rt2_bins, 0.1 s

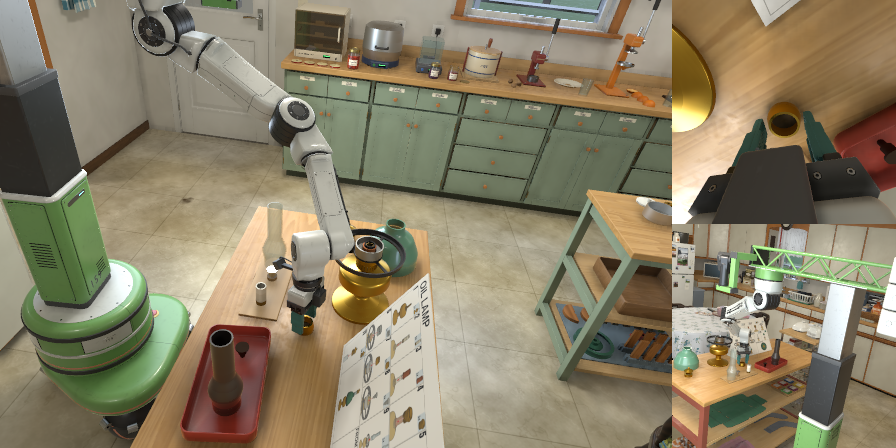R 733 -338 29, 0 0 -100, -40 -92 0, 54. Base. Camera 782 -1097 840, 0 83 -56, 99 6 9

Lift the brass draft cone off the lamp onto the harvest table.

0 128 128 128 128 128 128 92 128 128 128
